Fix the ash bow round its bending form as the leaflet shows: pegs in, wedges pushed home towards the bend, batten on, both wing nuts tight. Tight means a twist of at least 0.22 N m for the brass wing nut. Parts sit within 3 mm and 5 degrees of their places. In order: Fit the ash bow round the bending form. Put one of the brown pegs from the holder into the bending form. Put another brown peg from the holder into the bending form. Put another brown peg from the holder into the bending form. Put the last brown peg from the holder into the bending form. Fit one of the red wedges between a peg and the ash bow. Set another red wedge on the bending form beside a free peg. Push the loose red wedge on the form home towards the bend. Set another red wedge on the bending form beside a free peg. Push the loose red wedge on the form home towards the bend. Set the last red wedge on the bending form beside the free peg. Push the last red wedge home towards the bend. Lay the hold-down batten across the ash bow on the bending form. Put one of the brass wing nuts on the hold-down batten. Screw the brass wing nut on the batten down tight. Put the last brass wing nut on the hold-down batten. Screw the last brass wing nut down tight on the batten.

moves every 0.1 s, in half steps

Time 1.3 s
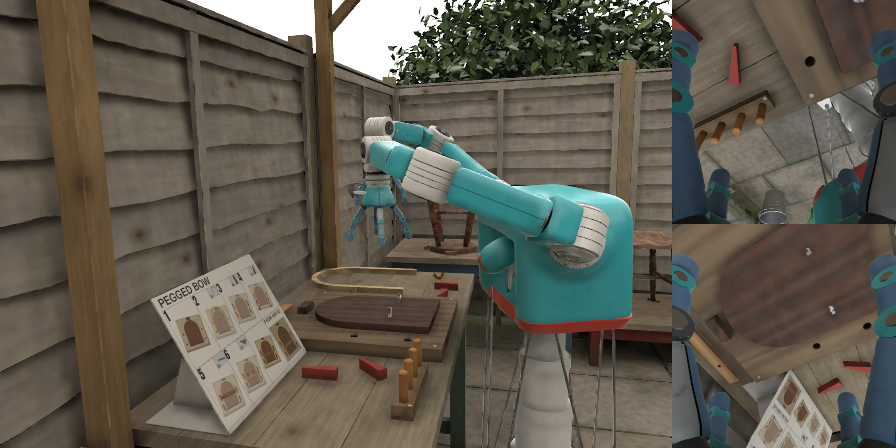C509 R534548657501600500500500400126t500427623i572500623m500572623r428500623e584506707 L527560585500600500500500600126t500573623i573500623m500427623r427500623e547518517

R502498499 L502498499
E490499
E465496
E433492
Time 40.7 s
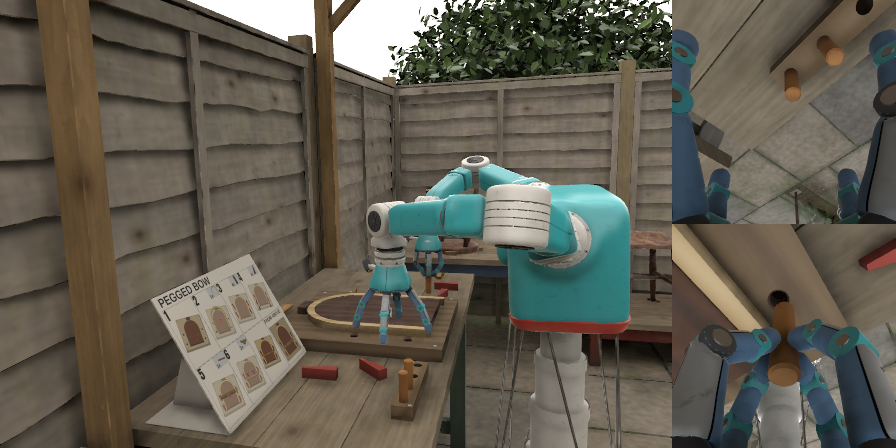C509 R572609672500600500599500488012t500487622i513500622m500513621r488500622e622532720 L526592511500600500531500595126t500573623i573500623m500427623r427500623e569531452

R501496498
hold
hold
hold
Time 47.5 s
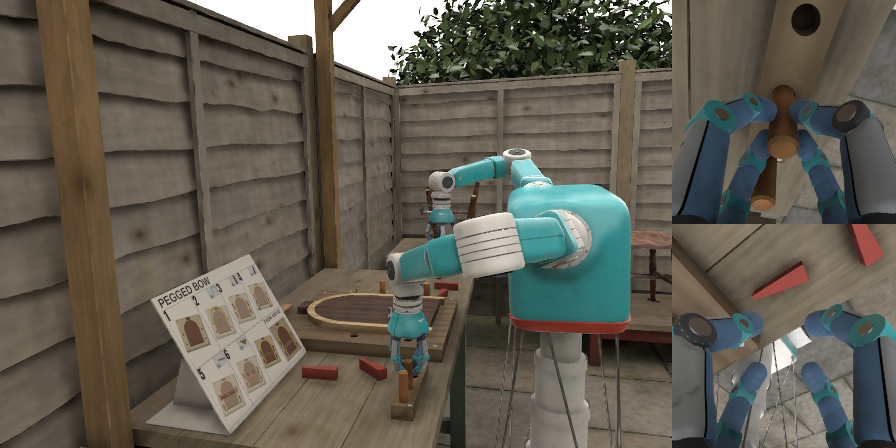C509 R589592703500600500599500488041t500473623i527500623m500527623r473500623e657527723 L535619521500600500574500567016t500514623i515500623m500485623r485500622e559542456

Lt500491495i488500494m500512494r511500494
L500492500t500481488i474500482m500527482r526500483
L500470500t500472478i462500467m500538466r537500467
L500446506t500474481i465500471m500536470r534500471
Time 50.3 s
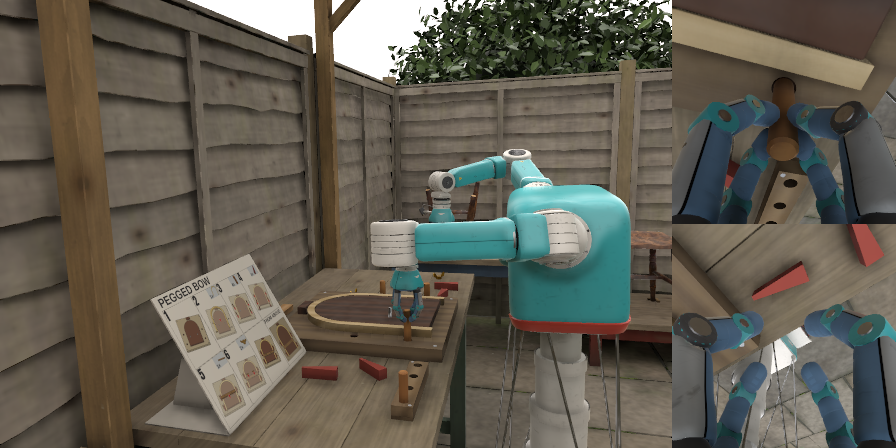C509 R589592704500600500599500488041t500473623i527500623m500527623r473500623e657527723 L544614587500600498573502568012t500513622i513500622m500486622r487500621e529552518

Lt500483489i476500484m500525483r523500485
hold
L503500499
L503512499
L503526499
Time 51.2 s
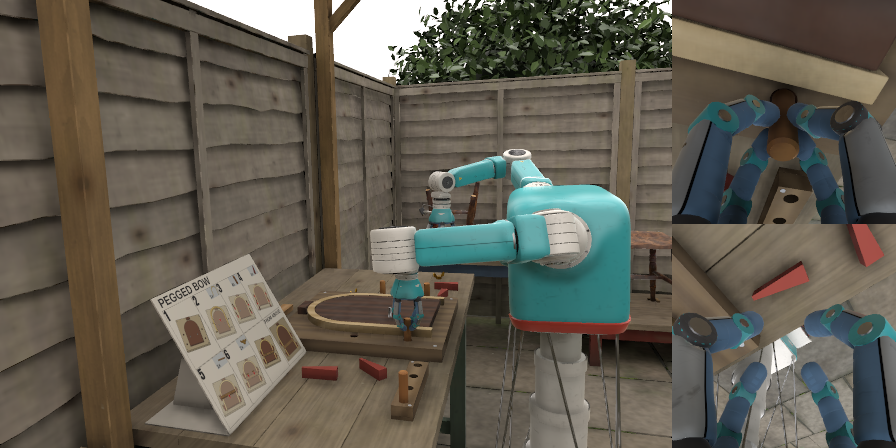C509 R589592703500600500599500488041t500473623i527500623m500527623r473500623e658527723 L544620587500600498573502568012t500513622i513500622m500486622r487500622e529555518

Lt500481488i473500482m500527481r526500483
Lt500482489i475500483m500526482r524500484
Lt500486492i480500488m500520488r519500489
Lt500495498i493500497m500507497r507500497
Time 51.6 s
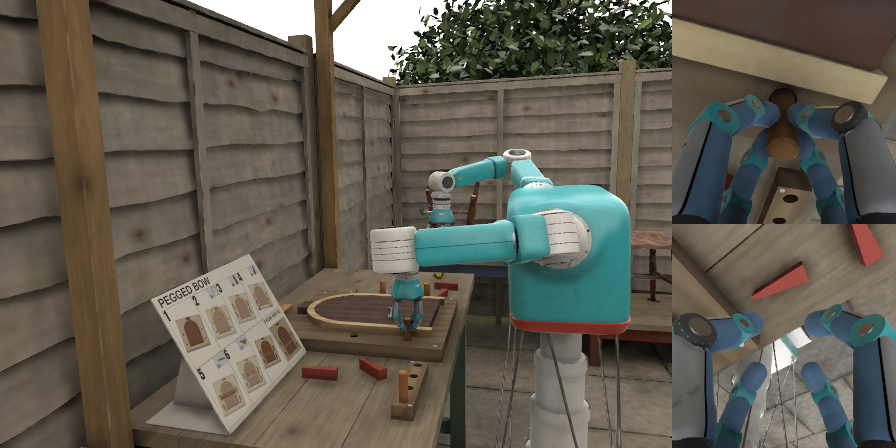C509 R589592704500600500599500488041t500473623i527500623m500527623r473500623e658527723 L544620587500600498573502568013t500513622i513500622m500486622r487500622e529555518

Lt500501500i501500500m500499500r499500500
Lt500502500i502500500m500498500r498500500
L500494500t500503500i503500500m500497500r497500500
L500472500t500504500i504500500m500496500r496500500
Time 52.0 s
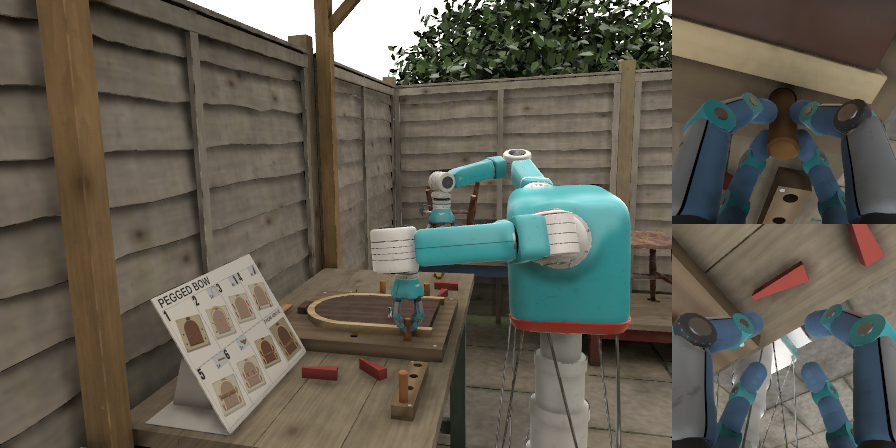C509 R589592704500600500599500488041t500473623i527500623m500527623r473500623e658527723 L544620587500600498573502568018t500515623i516500622m500484623r484500622e529555518

L500446494t500512500i511500500m500489500r489500500
L496444461e501460458
L491456421i508500501r492500501
L487470394r495500501
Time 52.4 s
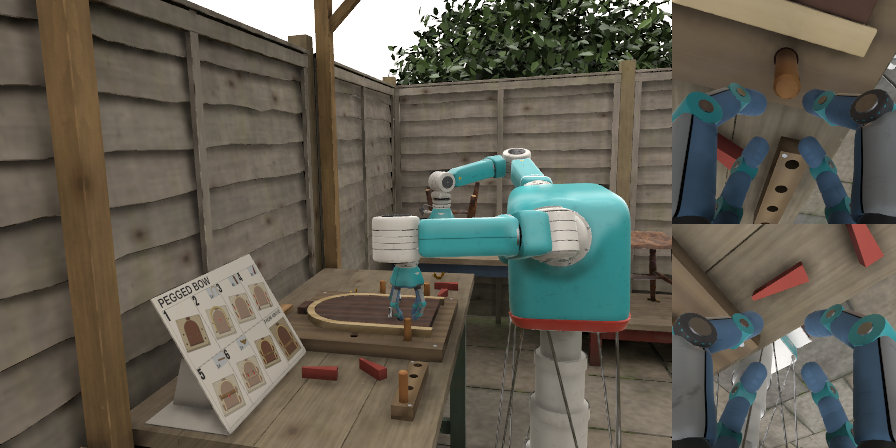C509 R589592704500600500599500488041t500473623i527500623m500527623r473500623e657526723 L543610579499600498574502568039t500526623i525500623m500474623r475500622e530548509

L486482385m500498501
L486486385502500501500i501500500
L487488384
L485490383501500498500
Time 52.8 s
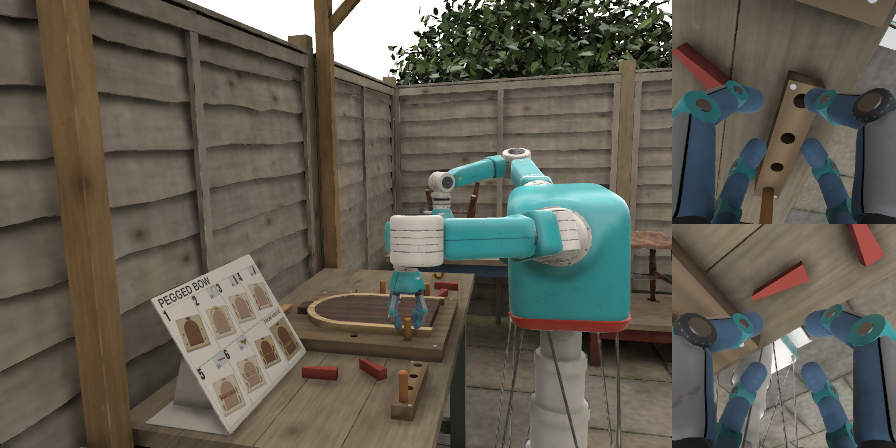C509 R589592703500600500599500488041t500473623i527500623m500527623r473500623e657526723 L539607555499600499573501568041t500527623i527500623m500472623r473500623e537544483

L485490383
L484490385500500500500
L487492384
L485494383500500500500
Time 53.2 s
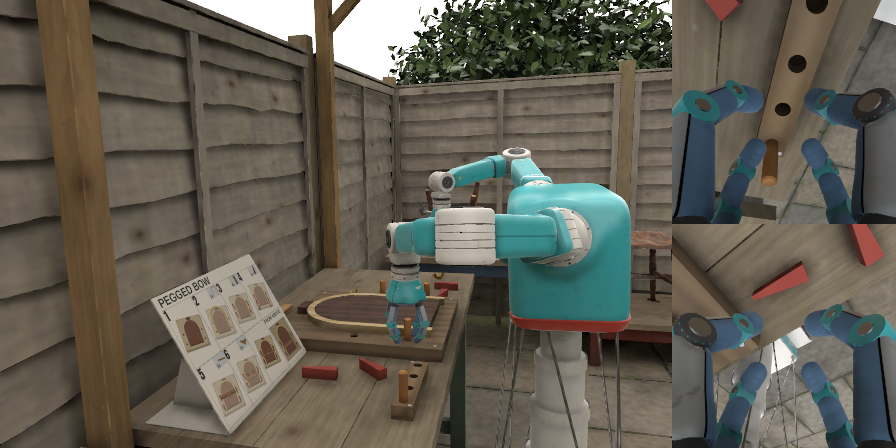C509 R589592703500600500599500488041t500473623i527500623m500527623r473500623e657526723 L536605530500600499574500568041t500527623i527500623m500472623r473500623e554539461

L486498385
L487508396
L489518414500500500500
L493514451
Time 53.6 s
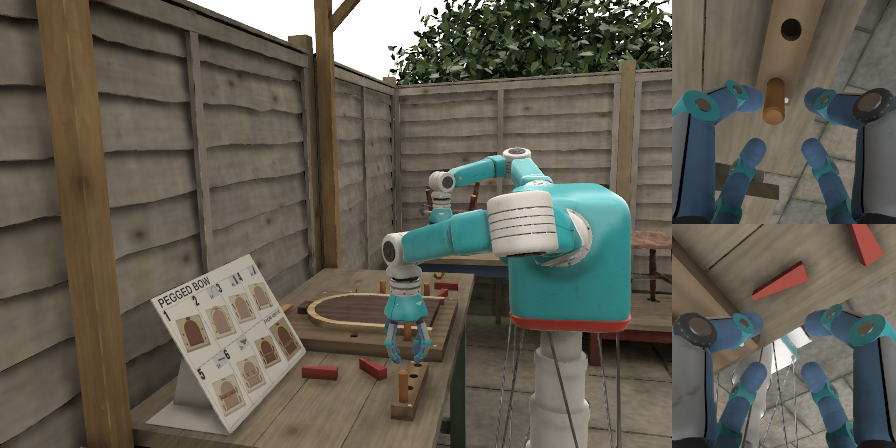C509 R589592703500600500599500488041t500473623i527500623m500527623r473500623e657526723 L533607508500600500574500568041t500527623i527500623m500472623r473500623e571533450

hold
L500498500
L502498501
L500500500
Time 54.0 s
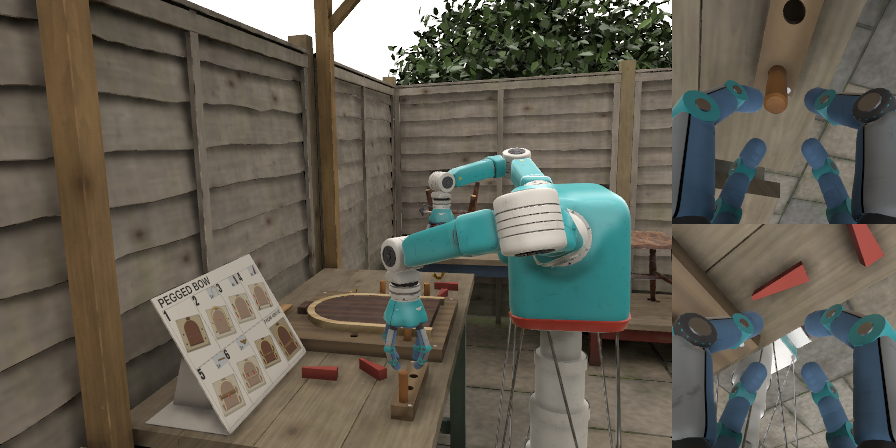C509 R589592703500600500599500488041t500473623i527500623m500527623r473500623e657526723 L532608506500600500574500568041t500527623i527500623m500472623r473500623e572533449

L495512503
L490526505
L493532502
L496530499
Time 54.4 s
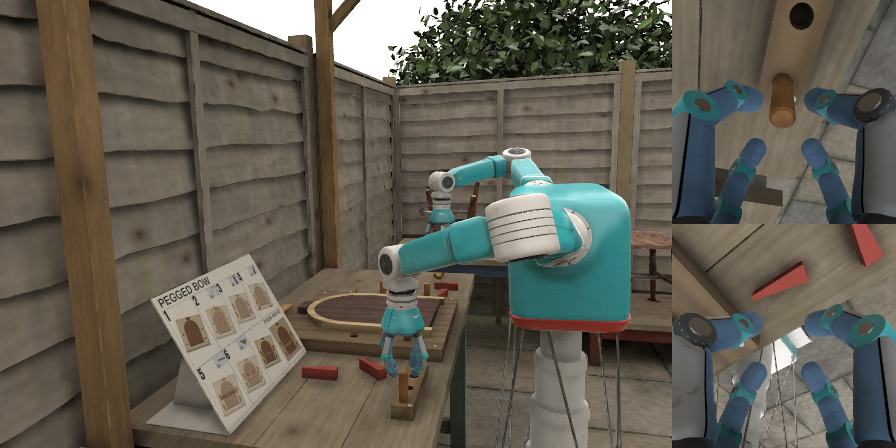C509 R589592703500600500599500488041t500473623i527500623m500527623r473500623e657526723 L531613506500600500574500568041t500527623i527500623m500472623r473500623e570535450

L500526500
L502524501
L502518501
L503510499
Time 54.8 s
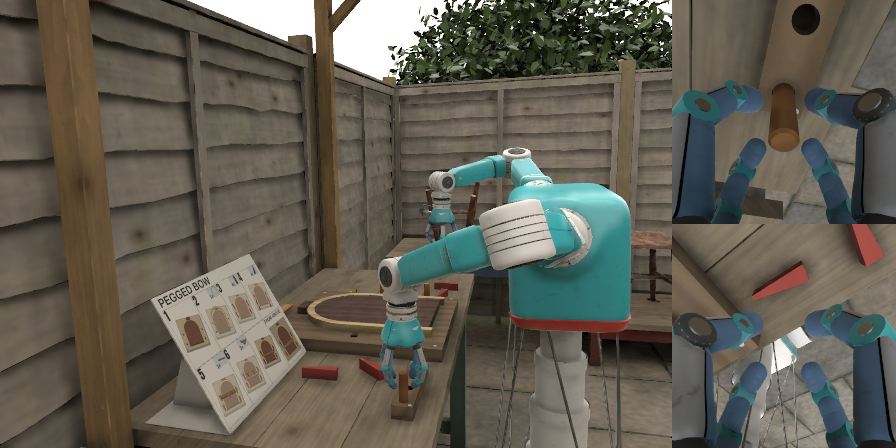C509 R589592703500600500599500488041t500473623i527500623m500527623r473500623e657526723 L531619507500600500574500568041t500527623i527500623m500472623r473500623e568538451

hold
L500498500
hold
hold
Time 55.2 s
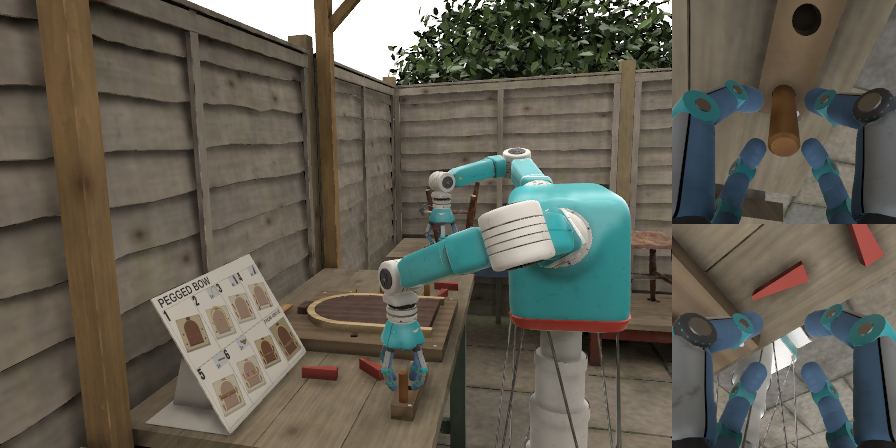C509 R589592703500600500599500488041t500473623i527500623m500527623r473500623e657526723 L531619506500600500574500568041t500527623i527500623m500472623r473500623e568538451

Lt500497500i496500500m500505499r504500500
Lt500489500i488500500m500513499r512500500
Li488500500m500513500r512500500
Lt500489500i489500500m500511500r511500500
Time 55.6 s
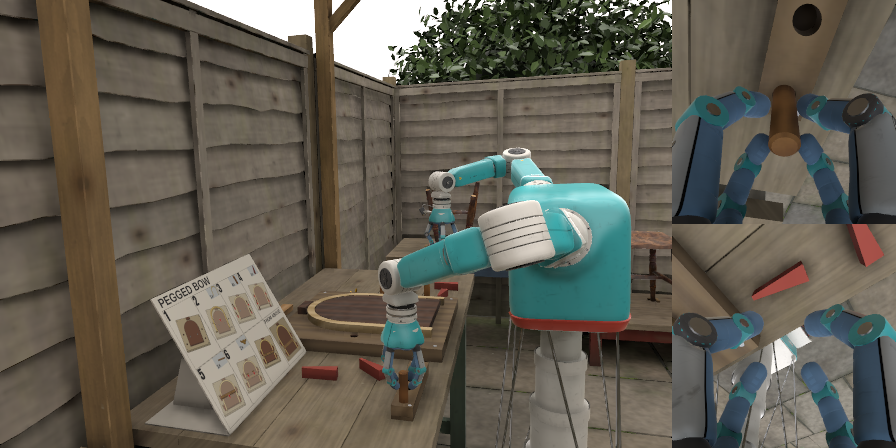C509 R589592703500600500599500488041t500473623i527500623m500527623r473500623e657526723 L531619507500600500574500568024t500519623i519500624m500481623r480500624e568538451

Lt500492497i487500495m500512495r513500495
Lt500498501i497500500m500503500r503500500
Lt500493497i489500495m500512495r511500495
L502494501t500481489i473500482m500527482r526500482
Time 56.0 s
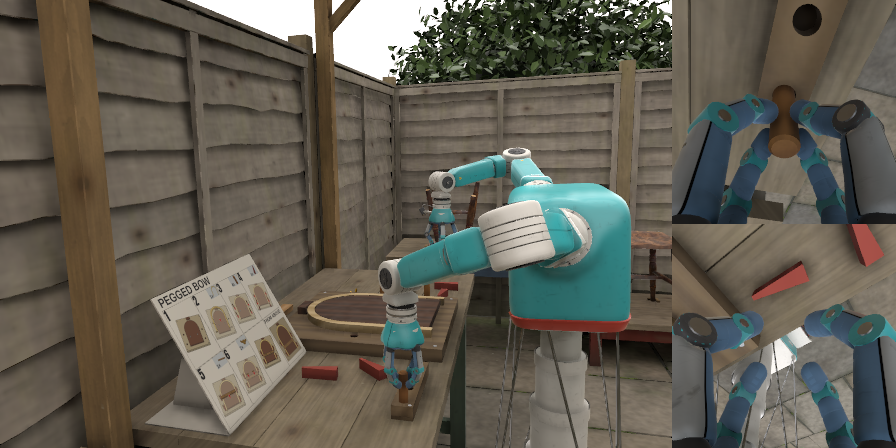C509 R589592703500600500599500488041t500473623i527500623m500527623r473500623e657526723 L531619507500600500574500568015t500515623i514500623m500486623r486500623e568538451

L502470501t500472479i462500466m500538466r538500467
L500446506t500476483i466500472m500534472r533500473
L493442533t500479485i469500476m500531476r531500477
L483450568r530500478e454500529
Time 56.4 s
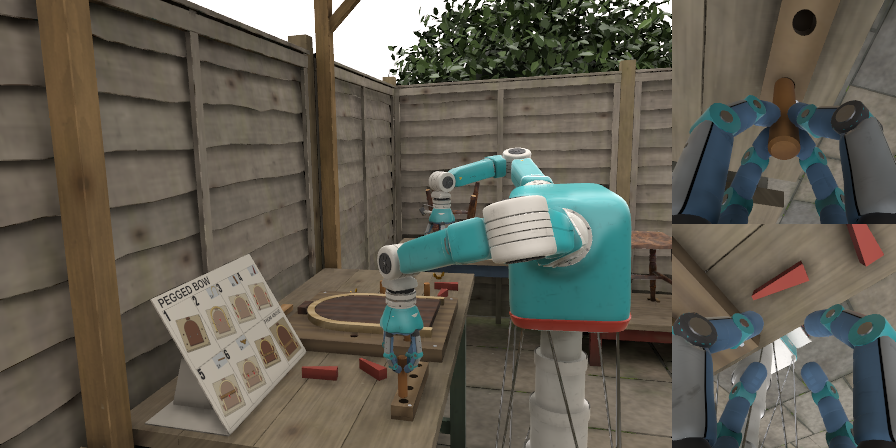C509 R589592703500600500599500488041t500473623i527500623m500527623r473500623e657526723 L530611509500600500574500568012t500513622i513500622m500487622r487500622e568536451

L476468595t500479486i470500477
L474480609t500479485i469500475r531500476
L474488614t500478484i468500474m500532474r532500475
L474490614
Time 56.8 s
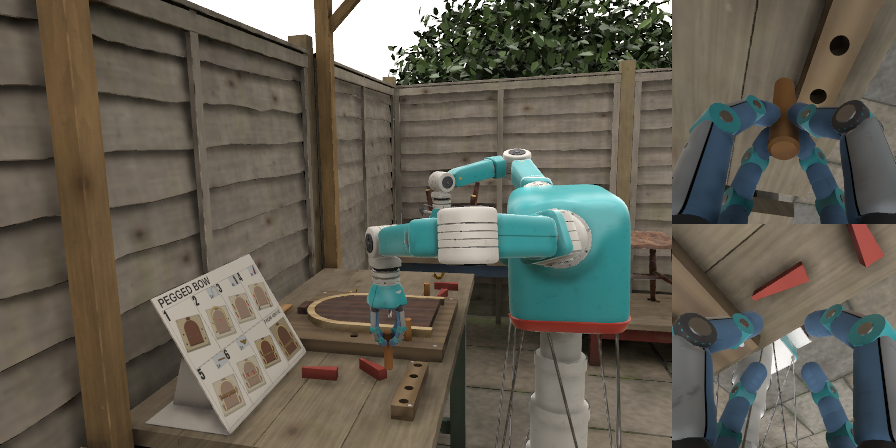C509 R589592703500600500599500488041t500473623i527500623m500527623r473500623e658527723 L525606531500600500574500568012t500513622i513500622m500487622r487500622e550540465

L474492616
L472492615t500477483i466500472m500534472r533500473
L474492616
L474492614t500476483i466500471m500535471r534500472e453508607
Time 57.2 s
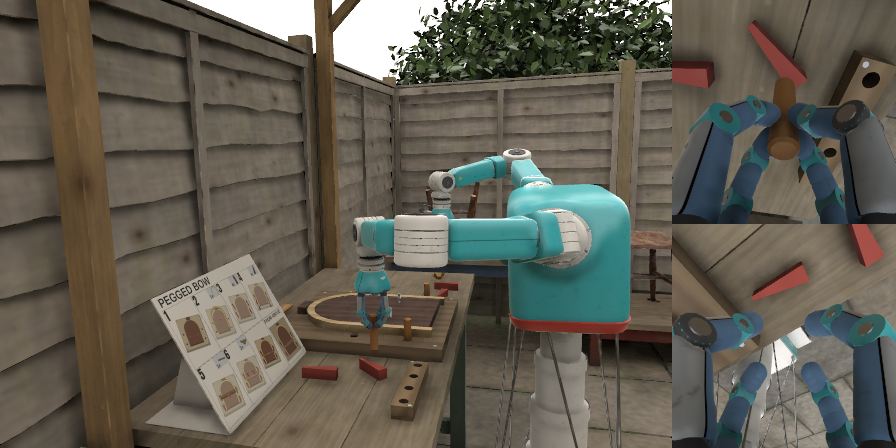C509 R589592703500600500599500488041t500473623i527500623m500527623r473500623e658527723 L519605556501600500573500568012t500513622i513500622m500487622r487500622e536545486

L474492614e462504607
L474492614e473504611
L474498614
L473498611
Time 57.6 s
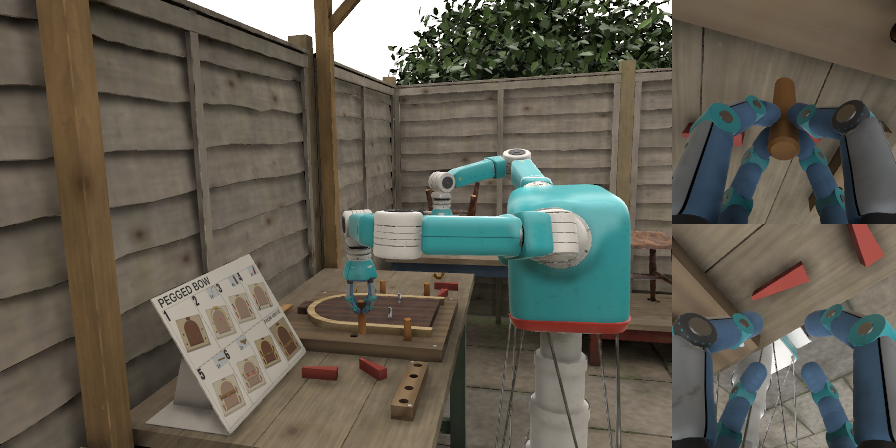C509 R589592704500600500599500488041t500473623i527500623m500527623r473500623e657527723 L513604581501600500573500568012t500513622i513500622m500487622r487500622e529546511

L477510600
L481518580501500503500
L489514545
L497504514
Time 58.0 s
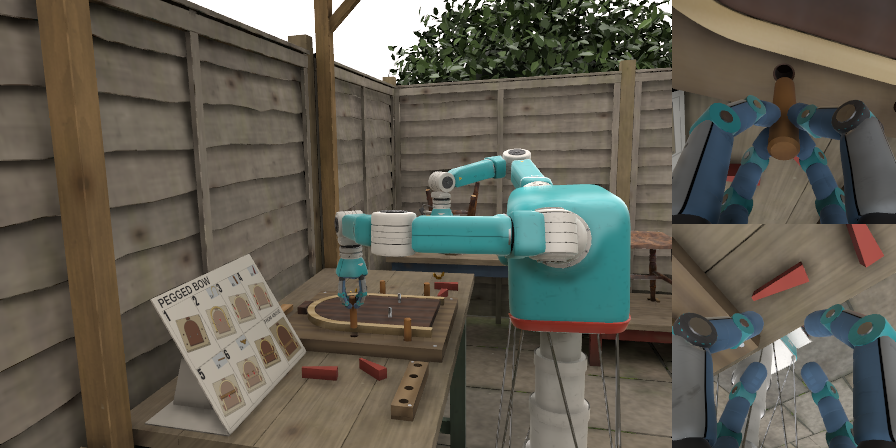C509 R589592704500600500599500488041t500473623i527500623m500527623r473500623e658527723 L509607598501600500573500568012t500513622i513500622m500487622r487500622e530549529

hold
hold
hold
hold
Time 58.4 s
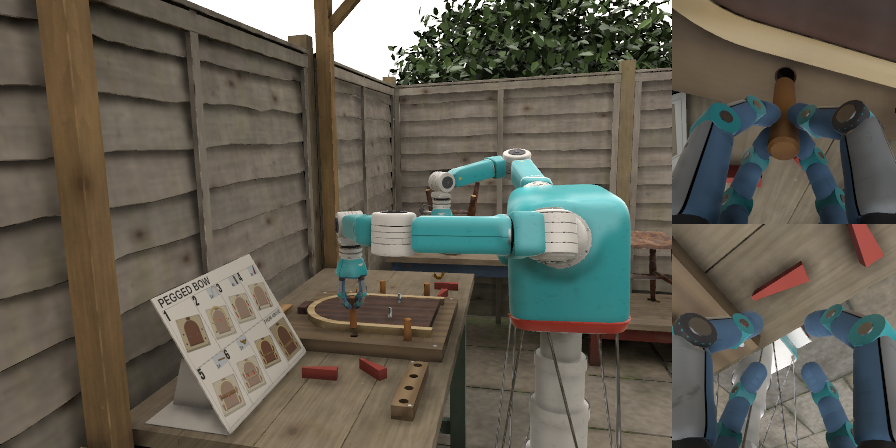C509 R589592704500600500599500488041t500473623i527500623m500527623r473500623e657527723 L509607598500600500574500568012t500513622i513500622m500487622r487500622e530549529

L504510501497500501500
L505522504495500503500
L503522503495500503500
L502516501
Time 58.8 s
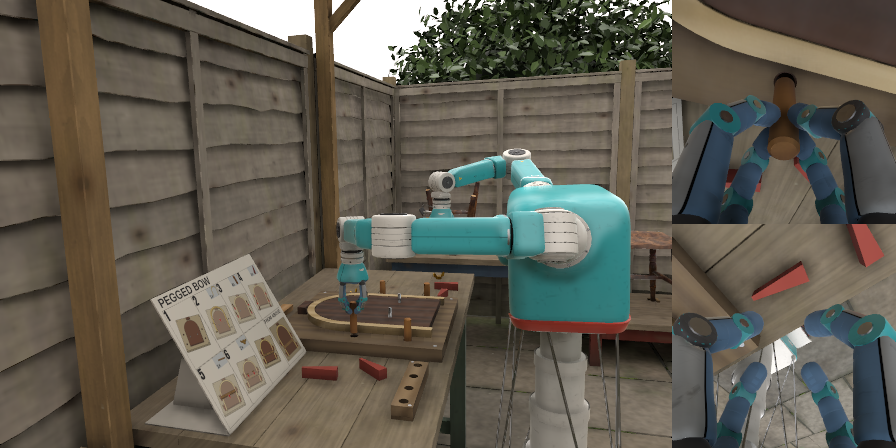C509 R589592704500600500599500488041t500473623i527500623m500527623r473500623e657527723 L509611599499600497574503568012t500513622i513500622m500487622r487500622e530550530

L503516499
L503516499
L501510498
hold
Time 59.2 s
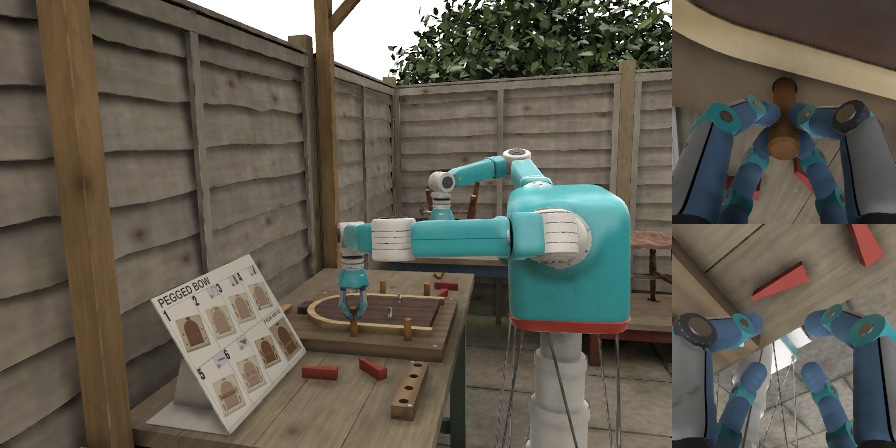C509 R589592704500600500599500488041t500473623i527500623m500527623r473500623e657527723 L509615598499600497573503568012t500513622i513500622m500487622r487500622e530552531

hold
L502496501
L502498501
L502512501
L502526501
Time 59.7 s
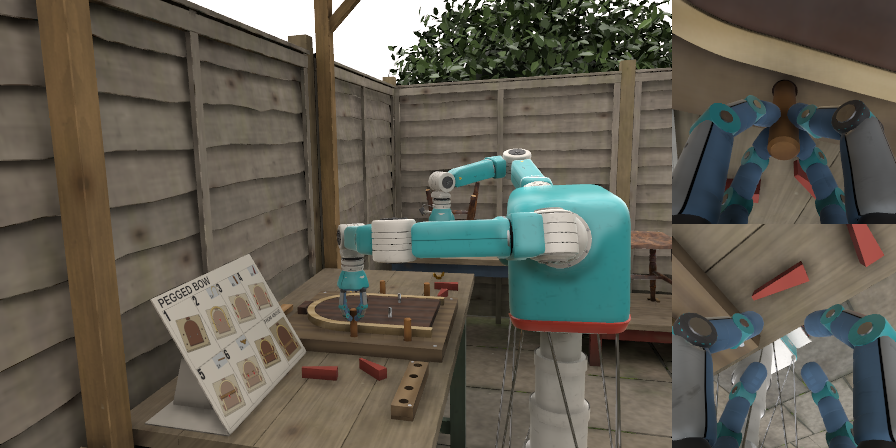C509 R589592704500600500599500488041t500473623i527500623m500527623r473500623e657527723 L509617599499600497573503568012t500513622i513500622m500487622r487500622e530553531

L503526499
L503516499
L502506501
hold
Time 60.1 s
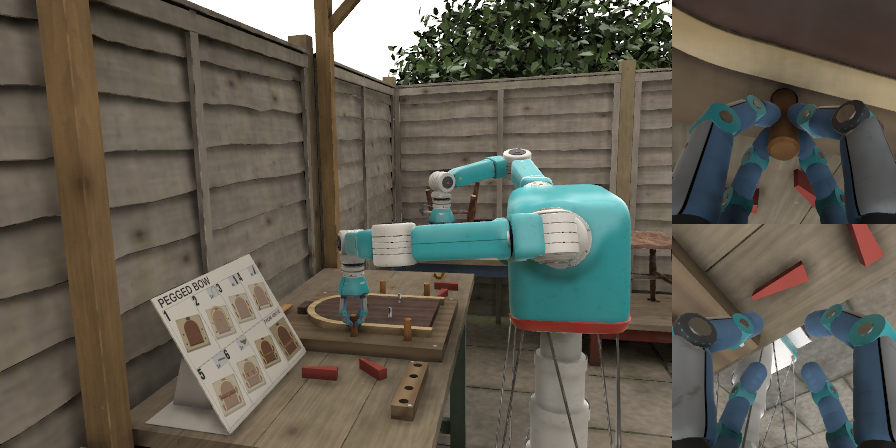C509 R589592703500600500599500488041t500473623i527500623m500527623r473500623e657527723 L509620599499600497573503568012t500513622i513500622m500487622r487500622e530555531

hold
R509522522500504500500t500496500i504500500m500504500r496500500 Lt500481488i473500481m500528480r527500481
R517548548500508500500t500488500i513500500m500513500r487500500 Lt500493497i490500495m500511495r510500495
R524566565500510500500t500480500i520500500m500521500r479500500 Lt500501500i501500500m500499500r499500500
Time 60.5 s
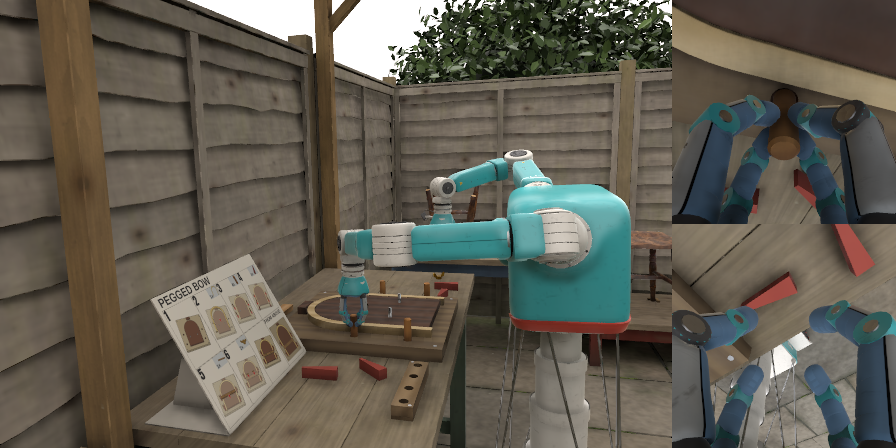C509 R591599710500600500599500485055t500465624i534500623m500534623r466500623e660528723 L509620599499600497573503568013t500514622i513500622m500487623r486500622e530555531

R524572572500512500500t500475500i526500500m500526500r474500500 L502498501t500502500i502500500m500498500r498500500
R526576574500512500500t500481500i521500500m500521500r479500500 L502476501t500503500i503500500m500497500r497500500
R524580572502512501500i513500500 L502450494t500504500i503500500m500497500r497500500
R522578560502512501500 L508438465t500512500i512500500m500488500r488500500
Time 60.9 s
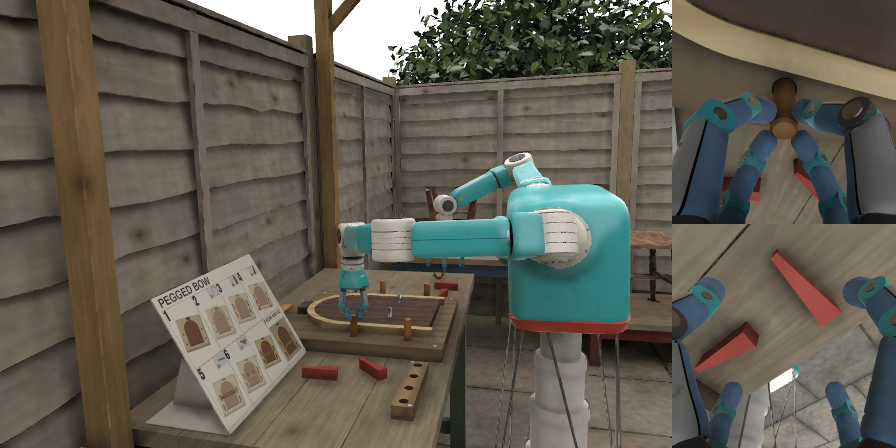C509 R596617725500600500597500476100t500443624i557500623m500557624r443500623e662531724 L510613598499600497574503568021t500518622i517500623m500483623r483500623e530553530

R517568544502510501500 L515446431t500510500
R509540522 L517458406
R504512508 L520466397501500498500t500503500
L524472392t500501501
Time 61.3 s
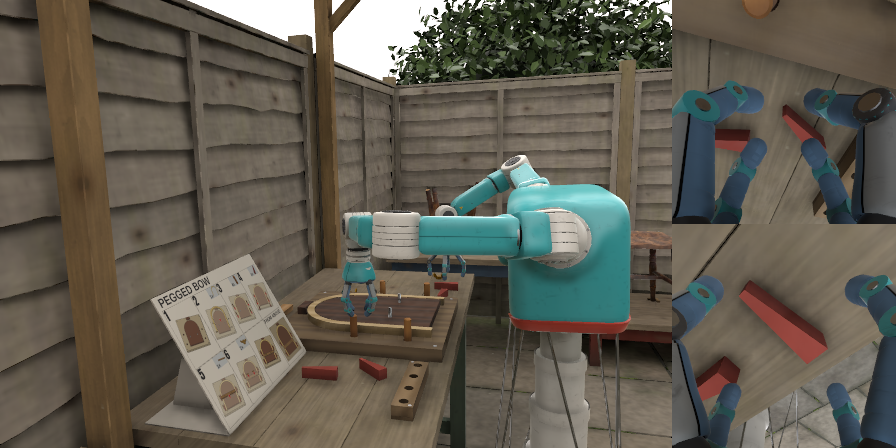C509 R598624730500600500596500472101t500443624i557500623m500558624r442500623e660533725 L513605578499600498574502568041t500527622i527500623m500473623r473500623e529547511

L525476390501500498500t500501501
L522478391
L522476391503500499500
L522476391
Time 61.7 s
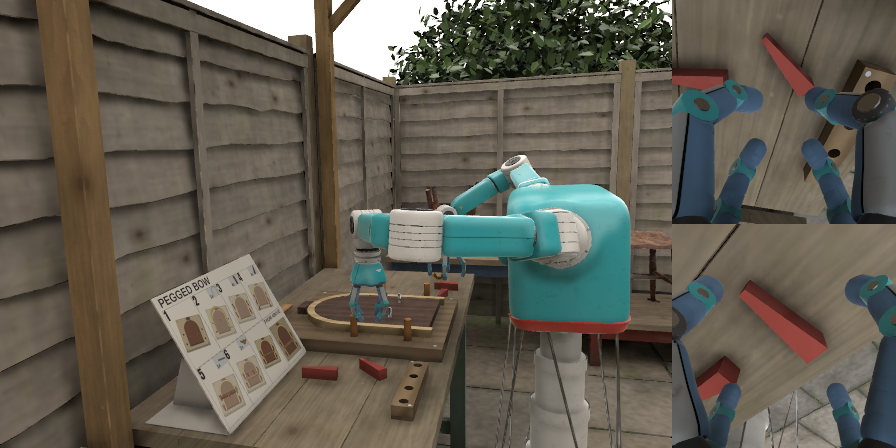C509 R598624730500600500596500473101t500443624i557500623m500558624r442500623e660533725 L518601554499600499574501568042t500528623i527500623m500472623r472500623e535543487

L522476391
L521476393
L521476393501500498500e572468412
L522476391
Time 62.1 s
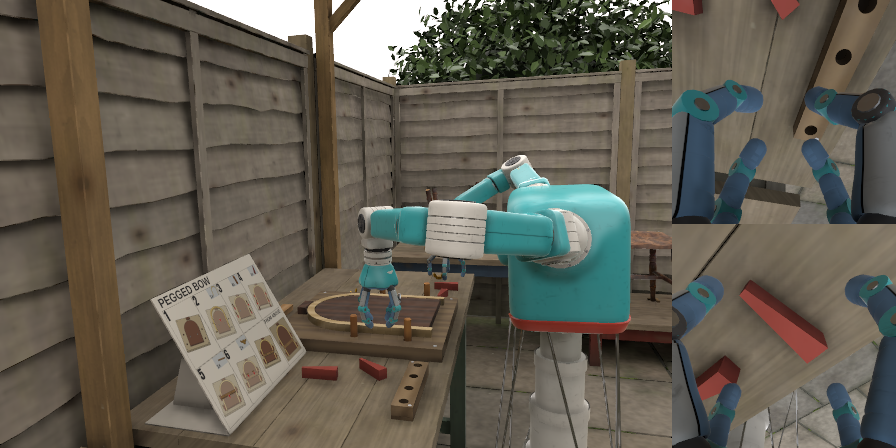C509 R598624730500600500596500473101t500443624i557500623m500558624r442500623e660533725 L522596531499600500574501568042t500528623i527500623m500472623r472500623e549537467

L521476393
L519478401
L516482417
L510488451
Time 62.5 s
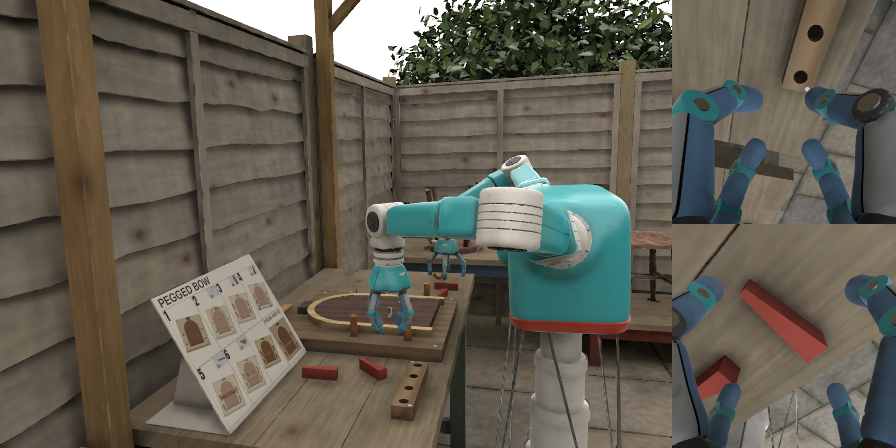C509 R598624730500600500596500473101t500443624i557500623m500558624r442500623e660533725 L526592512500600500574500568042t500528623i527500623m500472623r472500623e566532453

hold
hold
L500498500
R503500499
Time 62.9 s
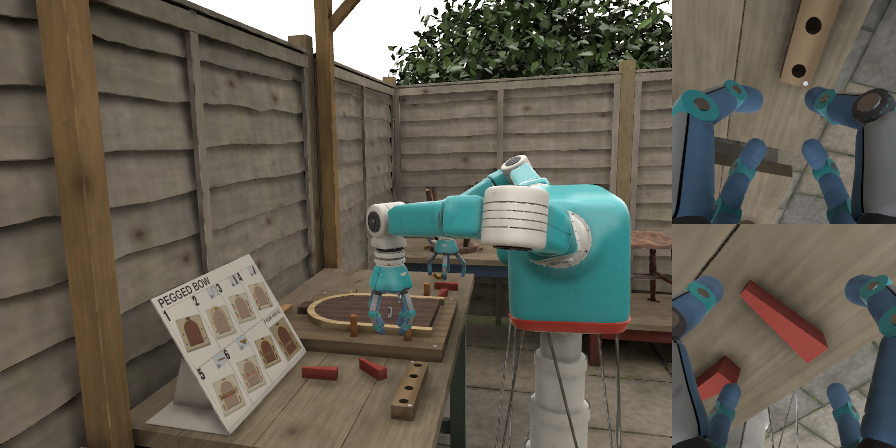C509 R598624730500600500596500473101t500443624i557500623m500558624r442500623e660533725 L526592511500600500574500568042t500528623i527500623m500472623r472500623e568531452

R503518499
R501534498500498500500
R501534498
R501524498
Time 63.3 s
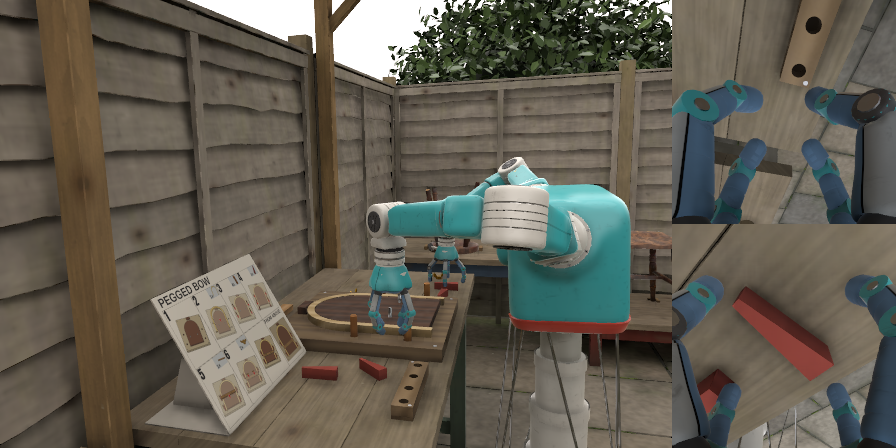C509 R598631729500600500596500473101t500443624i557500623m500558624r442500623e658535725 L526592511500600499574500568042t500528623i527500623m500472623r472500623e568531452

R501518498e487502502
R502516501e485500501
R500510500
R500506500
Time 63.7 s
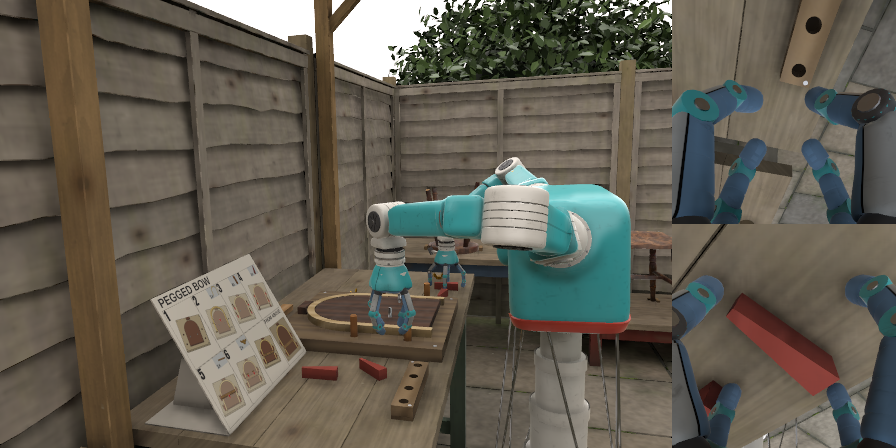C509 R598634729500600500596500473101t500443624i557500623m500558624r442500623e655536726 L526592511500600499574500568042t500528623i527500623m500472623r472500623e568531452

hold
hold
hold
Rt500516499i506500500m500485500
Ri516500496
